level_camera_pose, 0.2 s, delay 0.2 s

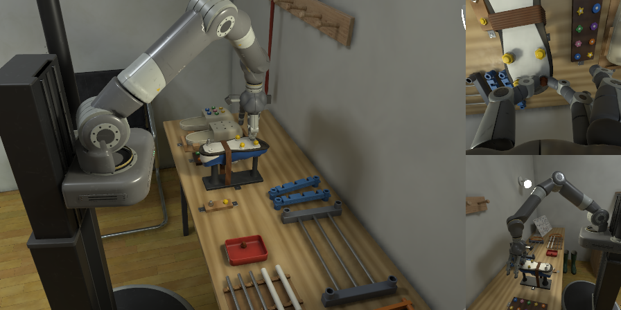R 84 744 1318, 0 100 0, -9 0 100, 11, tips 0 -18 176, 30 95 176, 0 16 178, -30 95 176. Base. Camera 937, 1 54 84, 100 -2 0
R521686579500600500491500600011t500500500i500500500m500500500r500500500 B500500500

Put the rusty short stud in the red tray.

R521686579500600500420500561000t500513494i500501499m500480492
